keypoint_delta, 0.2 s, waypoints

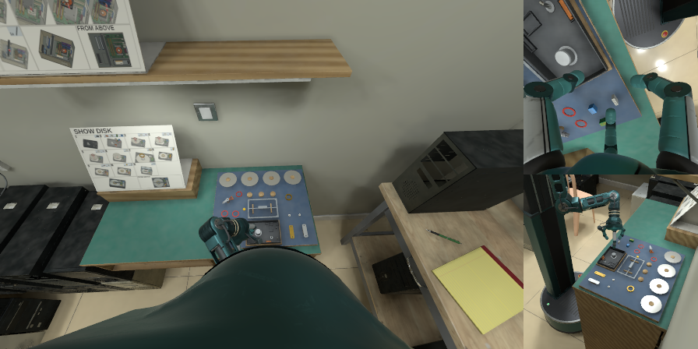R -91 800 241, 1 100 0, -83 1 -55, 74, tips 0 -53 152, 36 21 149, -36 21 149. Base. Head 7 54. Camera 1730, 0 81 59, 100 0 0

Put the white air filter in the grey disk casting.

R476501501482501489513499511t500510498i490494488m511494488 B500500500
